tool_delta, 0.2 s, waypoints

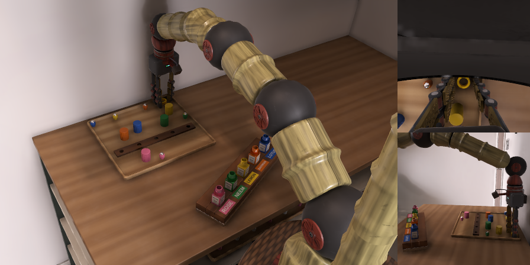R -90 850 1188, -2 100 3, 79 0 61, 38. Base. Camera 878, 3 65 76, 100 -4 0

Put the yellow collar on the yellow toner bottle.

R500500499500500499484 B500500500
